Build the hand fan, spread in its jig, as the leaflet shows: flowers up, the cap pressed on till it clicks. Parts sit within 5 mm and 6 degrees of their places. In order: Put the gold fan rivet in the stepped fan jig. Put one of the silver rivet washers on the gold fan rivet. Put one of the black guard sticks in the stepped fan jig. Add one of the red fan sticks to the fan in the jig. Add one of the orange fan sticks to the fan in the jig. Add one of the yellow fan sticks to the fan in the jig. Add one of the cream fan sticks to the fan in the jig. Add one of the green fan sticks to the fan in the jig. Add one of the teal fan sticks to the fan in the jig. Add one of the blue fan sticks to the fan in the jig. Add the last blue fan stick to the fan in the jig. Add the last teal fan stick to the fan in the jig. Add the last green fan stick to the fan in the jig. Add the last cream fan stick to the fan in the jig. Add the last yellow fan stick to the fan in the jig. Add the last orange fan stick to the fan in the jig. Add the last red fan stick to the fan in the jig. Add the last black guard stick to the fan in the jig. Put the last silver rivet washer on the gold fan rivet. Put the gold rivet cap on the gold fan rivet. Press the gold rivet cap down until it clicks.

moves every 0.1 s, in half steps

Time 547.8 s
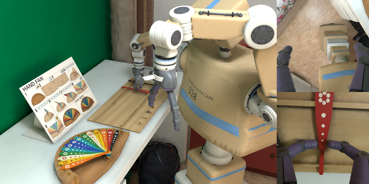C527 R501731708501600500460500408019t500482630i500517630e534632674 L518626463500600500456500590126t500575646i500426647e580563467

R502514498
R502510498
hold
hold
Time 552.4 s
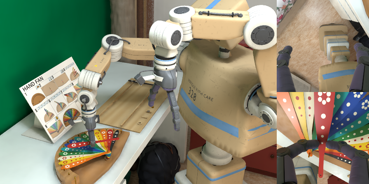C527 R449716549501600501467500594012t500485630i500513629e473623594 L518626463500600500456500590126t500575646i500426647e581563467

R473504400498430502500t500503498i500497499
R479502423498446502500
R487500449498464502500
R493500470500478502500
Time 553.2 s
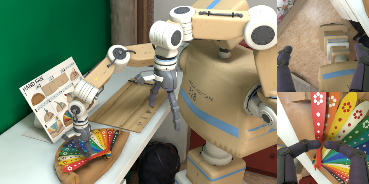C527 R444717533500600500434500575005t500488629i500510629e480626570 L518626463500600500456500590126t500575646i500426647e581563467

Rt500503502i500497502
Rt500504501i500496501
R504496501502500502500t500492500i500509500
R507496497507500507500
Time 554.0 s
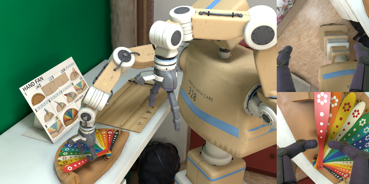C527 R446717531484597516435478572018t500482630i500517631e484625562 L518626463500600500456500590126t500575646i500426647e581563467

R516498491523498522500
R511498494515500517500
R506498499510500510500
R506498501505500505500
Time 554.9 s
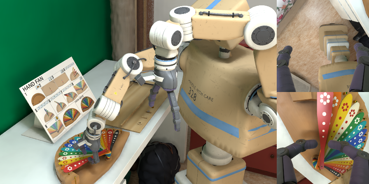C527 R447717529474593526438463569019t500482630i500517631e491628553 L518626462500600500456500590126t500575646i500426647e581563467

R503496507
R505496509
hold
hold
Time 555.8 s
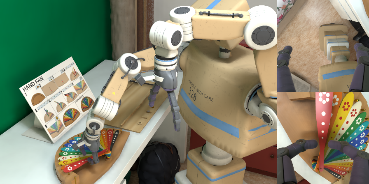C527 R447719531475594525437465570019t500482630i500517631e489629554 L518626462500600500456500590126t500575646i500426647e581563467

R497518508
R499514506
R499510506
R499506506
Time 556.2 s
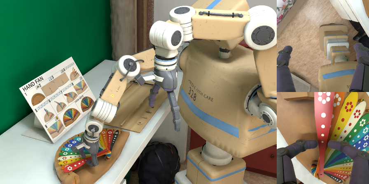C527 R445723531475594523437466570019t500482630i500517631e489631555 L518626462500600500456500590126t500575646i500426647e581563467

R501502504
hold
hold
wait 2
R504498501
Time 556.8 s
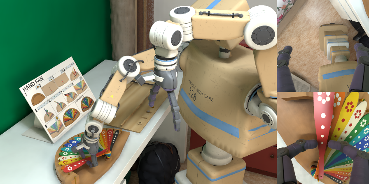C527 R445724532475594523437466570019t500482630i500517631e488632556 L518626462500600500456500590126t500575646i500426647e581563467

hold
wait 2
Rt500506500i500495500
hold
Ri500495500
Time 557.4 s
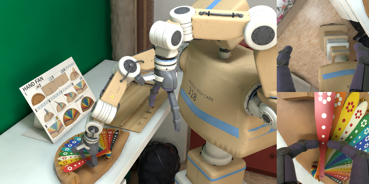C527 R445724531475594523437466570013t500485630i500515631e489632555 L518626462500600500456500590126t500575646i500426647e581563467

Rt500499499i500498498
Rt500501498i500494496
hold
Rt500503499i500495498
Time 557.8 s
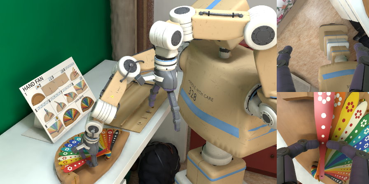C527 R445724531475594523437466570012t500485629i500514630e489632555 L518626462500600500456500590126t500575646i500426647e581563467

hold
hold
hold
R503496505
R503492505500500498500
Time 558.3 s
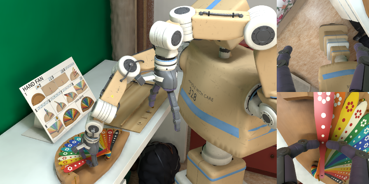C527 R446723532475594523437466570011t500486630i500513630e489632555 L518626462500600500456500590126t500575646i500426647e581563467

R501488504495500495500
R499480506490500490500
R499476508484500485500
R496478510481502480500
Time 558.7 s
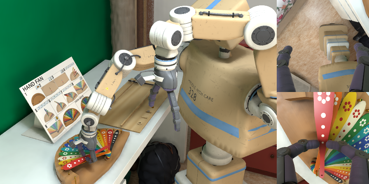C527 R445720532483597515435477572011t500485630i500513630e485628561 L518626462500600500456500590126t500575646i500426647e581563467

R496480510479502478500
R497480508477500478500
R499484508481500480500
R501490506488502488500
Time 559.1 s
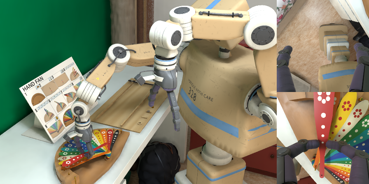C527 R444717533498600502433497575011t500486630i500513630e480625570 L518626463500600500456500590126t500575646i500426647e581563467

R501494504493502493500
hold
hold
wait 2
R506498499
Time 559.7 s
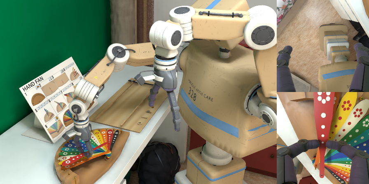C527 R444717533500600500434500575011t500486630i500513630e479625572 L518626463500600500456500590126t500575646i500426647e581563467

R511500496
R511502494
R511504494500502500500
R511504494
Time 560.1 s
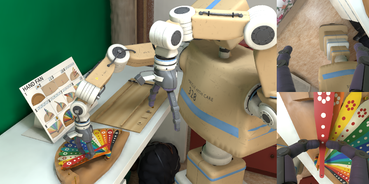C527 R446718532500600500434500575011t500486630i500513630e479626571 L518626463500600500456500590126t500575646i500426647e581563467

R511504494t500503498i500496499
R509504495
R509504495500502500500
R507502497
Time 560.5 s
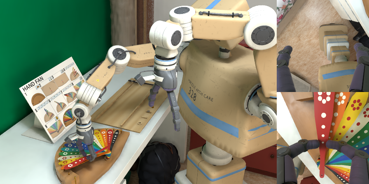C527 R447720530500600500435500576011t500486629i500513631e480627570 L518626463500600500456500590126t500575646i500426647e581563467

R504502501
R502504502
R502506502
R504506501
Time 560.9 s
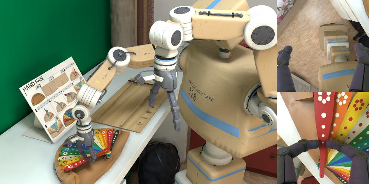C527 R447721530500600500435500576011t500486629i500513631e480628569 L518626463500600500456500590126t500575646i500426647e581563467

R504508503
R504508503
R504506501
R504504501
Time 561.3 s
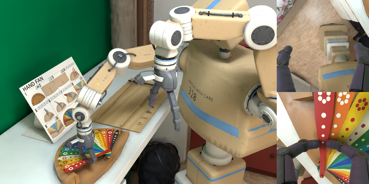C527 R447723530500600500435500576011t500486629i500513631e480629569 L518626463500600500456500590126t500575646i500426647e581563467

hold
hold
hold
hold
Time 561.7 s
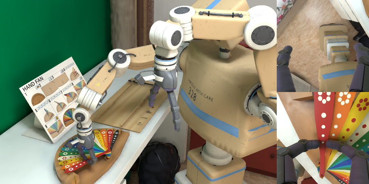C527 R447724530500600500435500576011t500486629i500513631e480630569 L518626463500600500456500590126t500575646i500426647e581563467

hold
hold
Rt500503499
Rt500501499i500498499
Rt500499500i500501500
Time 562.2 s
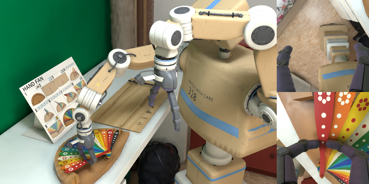C527 R447724530500600500435500576011t500486629i500513631e480630569 L518626463500600500456500590126t500575646i500426647e581563467

Rt500497500i500503500
Rt500496500i500504500
Rt500498500
Rt500499500
hold
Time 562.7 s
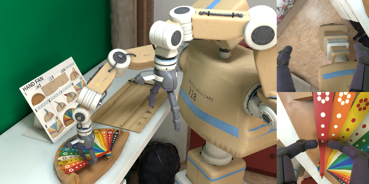C527 R447724530500600500435500576018t500482629i500517631e480630569 L518626463500600500456500590126t500575646i500426647e581563467

hold
R502494502t500500501
R504488503
R507482509
R508474522500504502500
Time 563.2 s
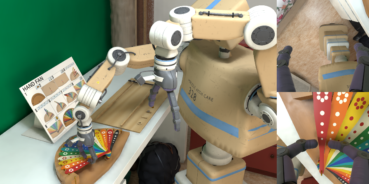C527 R448721531500600500435500576018t500482630i500517631e479628570 L518626462500600500456500590126t500575646i500426647e581563467

R514472545502508500500
R522474573502512500500
R530480597500516500500
R535486616500520498500
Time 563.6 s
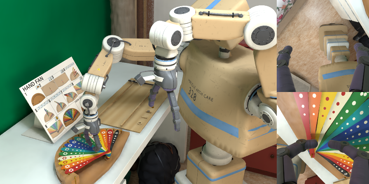C527 R452717547499600500443499582018t500482630i500517631e474622588 L518626463500600500456500590126t500575646i500426647e581563467

R537492624500522498500
R539496628500522498500
R541496629500522498500
R539498627500522498500
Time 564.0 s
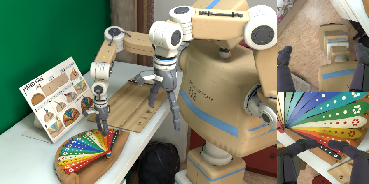C527 R460716575499600499458500591018t500482630i500517631e475621617 L518626463500600500456500590126t500575646i500426647e581563467

R537498626502522498500
R539500627502522498500
R539500627500522498500
R539502628500522498500
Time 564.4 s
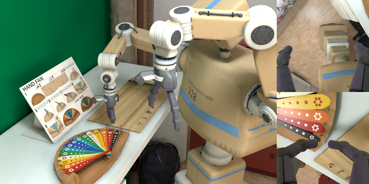C527 R468717602499600499473501596018t500482630i500517631e486624643 L518626463500600500456500590126t500575646i500426647e581563467

R539506627502522498500
R538510622502522500500
R538512620502522500500
R537514624502522498500
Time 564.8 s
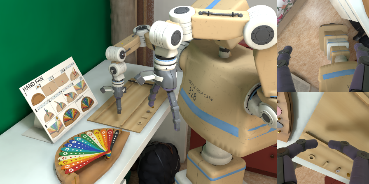C527 R476720628500600499489501599018t500482630i500517631e507632663 L518626463500600500456500590126t500575646i500426647e581563467

R537512626502522498500e597516547 Le493502503
R539508627502522500500e591490538
R537500628504522501500e579470526 Le494498497
R535498626502522500500e562458515
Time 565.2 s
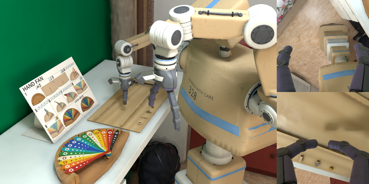C527 R483721656500600499505501600018t500482630i500517631e527632672 L518626463500600500456500590126t500575646i500426647e580563466

R537498628502522500500e555460512
R535496626502522502500
R536496622502522502500
R538496620502520500500e506474499
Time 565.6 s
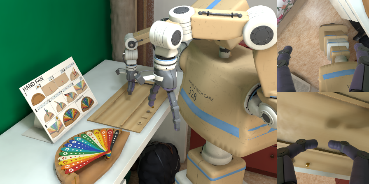C527 R491722683500600499522501598018t500482630i500517631e537626674 L518626463500600500456500590126t500575646i500426647e580564467

R538496618502520500500e483464495
R533494613502520500500e471466491
R529496602504518501500e461486491
R526496586502516500500e463498492
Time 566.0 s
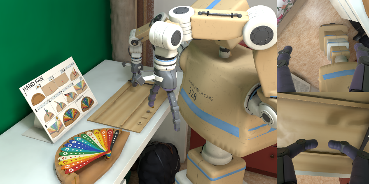C527 R497721706500600500535500594018t500482630i500517631e532620672 L518626463500600500456500590126t500575646i500426647e580564467

R521496567502512500500e468510495
R517496544502508500500e480512497
R508496522e490508498
Re496504499
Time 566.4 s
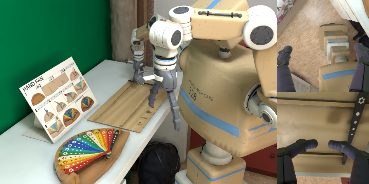C527 R500721715500600500539500592018t500482630i500517631e527621671 L518626463500600500456500590126t500575646i500426647e580564467

hold
R502498498
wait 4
R503496494
hold
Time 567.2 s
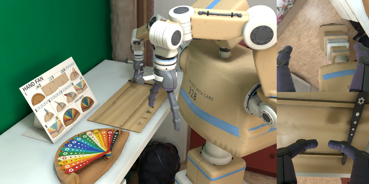C527 R500721714500600500539500592018t500482630i500517631e527621672 L518626463500600500456500590126t500575646i500426647e580563467

hold
hold
B497498500
B490491500
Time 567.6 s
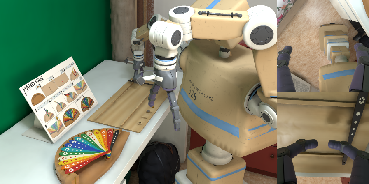C527 R500721714500600500539500592018t500482630i500517631e528621672 L518626463500600500456500590126t500575646i500426647e580563467

B482483500
B475477500
B472475499
B474476499
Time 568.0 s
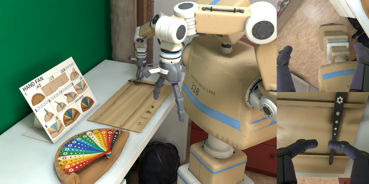C527 R505721727500600500539500592018t500482630i500517631e533621684 L523626476500600500456500590126t500575646i500426647e585563480

B483483500
B492492500
hold
hold
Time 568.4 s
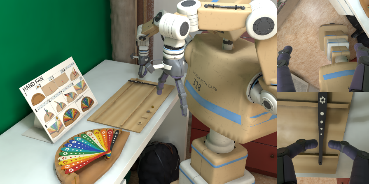C527 R507721733500600500539500592018t500482630i500517631e535620690 L525626481500600500456500590126t500575646i500426647e587563485

hold
hold
hold
hold
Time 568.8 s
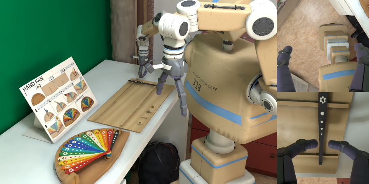C527 R507721733500600500539500592018t500482630i500517631e535621690 L525626482500600500456500590126t500575646i500426647e587563486

hold
hold
hold
R503506496
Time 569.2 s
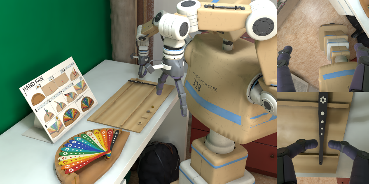C527 R507721733500600500539500592018t500482630i500517631e535621690 L525626481500600500456500590126t500575646i500426647e587563486

R505516495
R505526495
R505532495e486514498
R503530496e478516496
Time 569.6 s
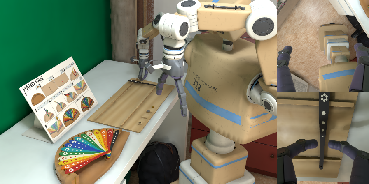C527 R508727732500600500540500592018t500482630i500517631e534623690 L525626482500600500456500590126t500575646i500426647e587563486

R505526497e484518497
R502520498e488516498
R502512500e489508496
R502504498
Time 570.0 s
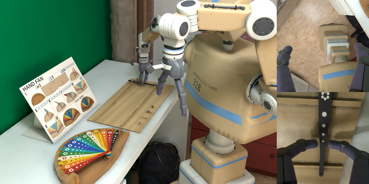C527 R508732732500600500539500592018t500482630i500517631e531626690 L525626482500600500456500590126t500575646i500426647e587563486

R502500498
hold
hold
Rt500505500i500495500
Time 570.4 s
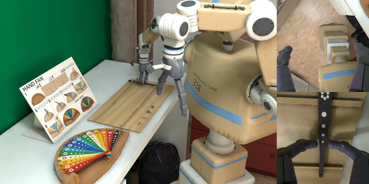C527 R508732732500600500539500592018t500482630i500517631e530626690 L525626482500600500456500590126t500575646i500426647e587564486

hold
Rt500505500i500495500
Rt500503500i500495500
Rt500503500i500495500
Rt500500498i500497498
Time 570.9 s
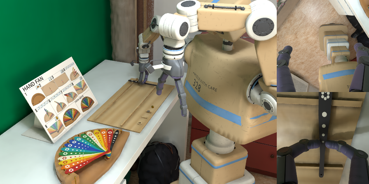C527 R508732732500600500540500592008t500487631i500512632e531626690 L525626481500600500456500590126t500575646i500426647e587564486

Rt500501497i500495496
hold
Rt500505498i500494497
Ri500493497
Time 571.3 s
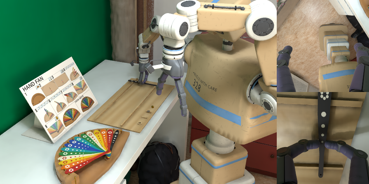C527 R508732732500600500539500592008t500487630i500511630e530626690 L525626482500600500456500590126t500575646i500426647e587564486

Rt500506498
R502492498t500506497i500491496
R503486496
R499476484500498500500i500490495
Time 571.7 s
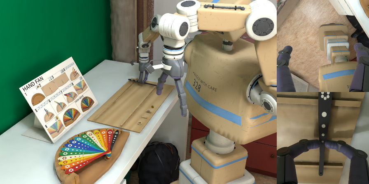C527 R508731732500600500539500592008t500487630i500512631e531625690 L525626482500600500456500590126t500575646i500426647e587564486

R494468466500494500500
R486460441500490500500
R480462417500484500500
R471468396498478500500
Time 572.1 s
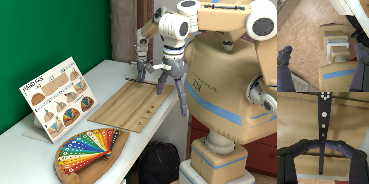C527 R504724718500600501530499595008t500487630i500512631e535615689 L525626481500600500456500590126t500575646i500426647e587564486

R468478383498476500500e509472495
R467488375498476500500e500490498
R465494372498474500500e488504498
R465498372498474500500
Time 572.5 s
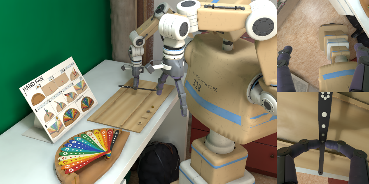C527 R496722691500600501512499599008t500487630i500512631e535611688 L525626482500600500456500590126t500575646i500426647e587564486

R467498375498474500500
R467496375498474500500
R466496370498474500500
R465494374500476500500
